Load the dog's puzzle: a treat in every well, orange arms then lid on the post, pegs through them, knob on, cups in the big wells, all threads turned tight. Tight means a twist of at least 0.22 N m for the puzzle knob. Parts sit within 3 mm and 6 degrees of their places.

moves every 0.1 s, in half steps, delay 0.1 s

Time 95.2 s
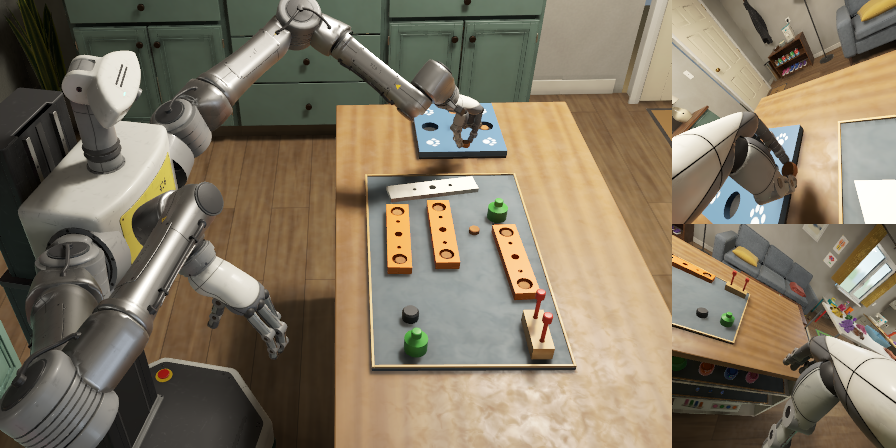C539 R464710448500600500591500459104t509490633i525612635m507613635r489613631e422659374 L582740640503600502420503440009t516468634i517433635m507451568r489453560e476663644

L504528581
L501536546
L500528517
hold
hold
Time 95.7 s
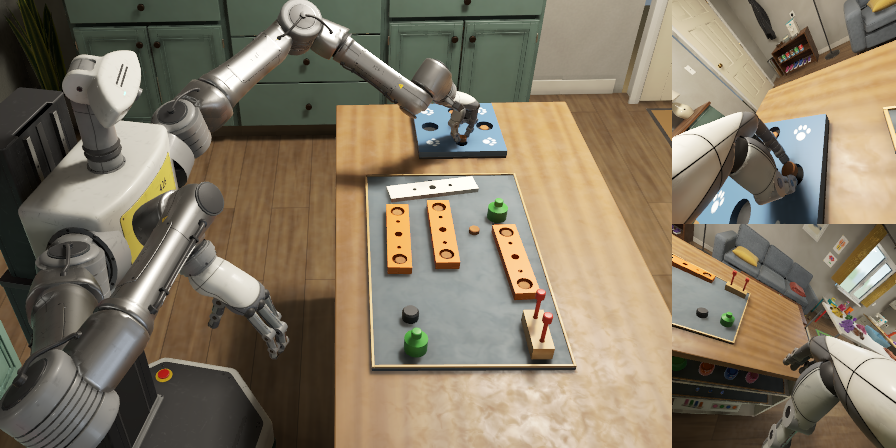C539 R464710448500600500591500459104t509490633i525612635m507613635r489613631e422659374 L582747652503600502421504439009t516468634i517433635m507451568r489453560e476666644

hold
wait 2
L498496497
L498496494
hold
L498496497
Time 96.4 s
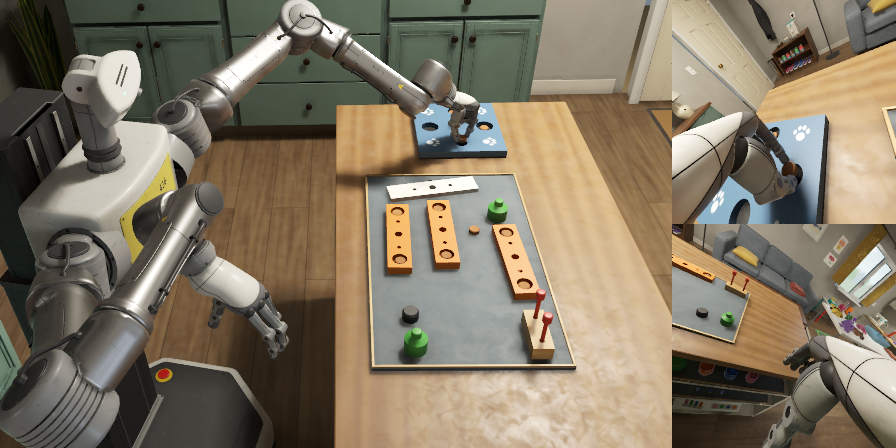C539 R464710448500600500591500459104t509490633i525612635m507613635r489613631e422659374 L582747651503600503421504439009t516468634i517433635m507451568r489453560e476666644

hold
hold
L494500499498498501500t501494499i500506499
L494504499t500499500i500501500
Lt500501500i500499500
hold
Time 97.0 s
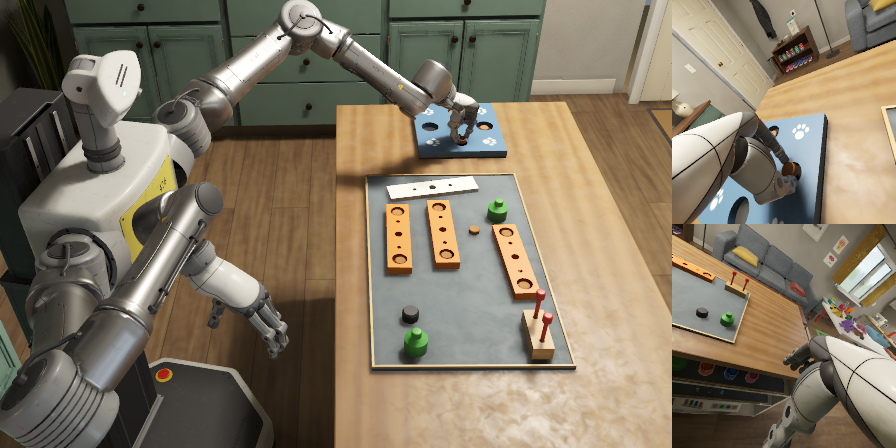C539 R464710448500600500591500459104t509490633i525612635m507613635r489613631e422659374 L582748651502600502422503438012t515469634i517432635m507451568r489453560e476667644

Lt500501500
Lt500501500i500499500
Lt499504500i500496500
L498492497t499508500i500490500m500499503r500502504
L497468490t499509500i500490500m500500505r500503507
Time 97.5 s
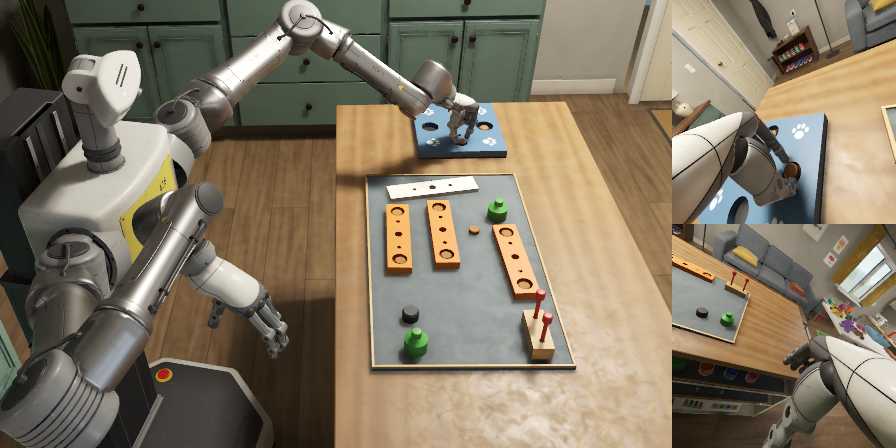C539 R464710448500600500591500459104t509490633i525612635m507613635r489613631e422659374 L582748651502600502422503438018t515473634i517427635m507451568r489454561e476666644

L494442475t499506500m500502508r500502508
L492436441i499497500m500502508r500501506
L492448407m500501507r500500504
L493470387
L493486380i500499500e527484469
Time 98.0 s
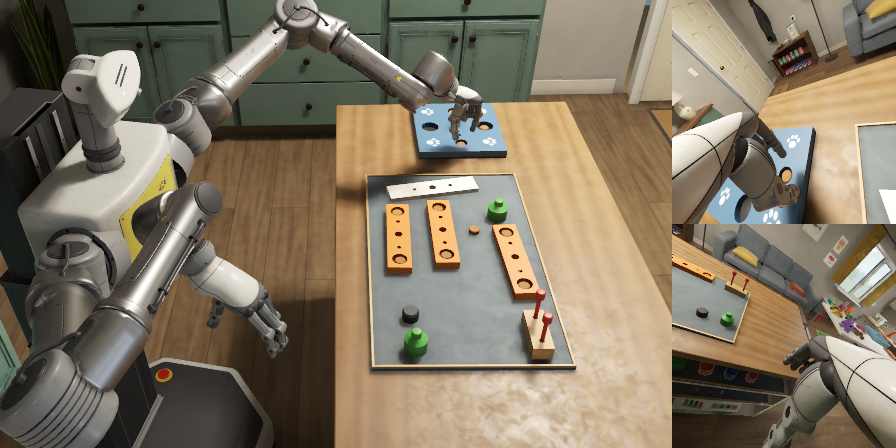C539 R464710448500600500591500459104t509490633i525612635m507613635r489613631e422659374 L581736635503600502422504438027t514479634i516420635m507453579r489456570e476662643

L493494377r500500501e535488463
L493496380e537488459
L493498380e541490454
L491498381e542488448
L491498381e544490444
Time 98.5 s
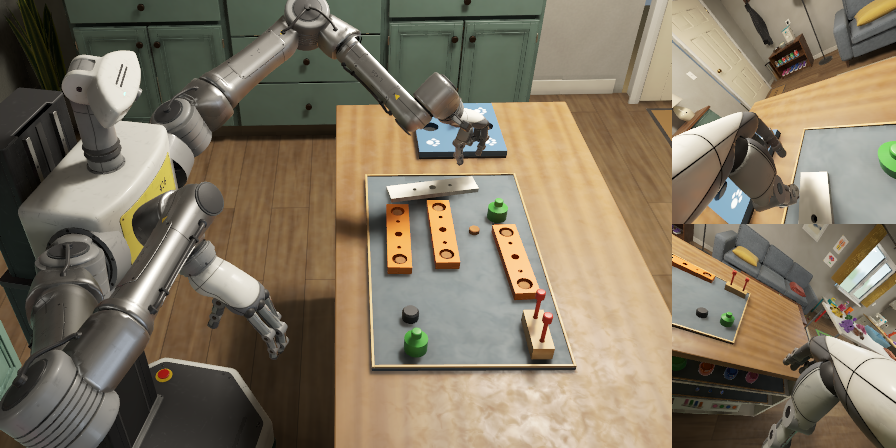C539 R464710448500600500591500459104t509490633i525612635m507613635r489613631e422659374 L580735604503600502422504438027t514479634i516419635m507453580r489456571e484658633

L491498378e545490439
L493500380e545494433
L491504381e545498429
L492518385e545504426
L493532394e547514425
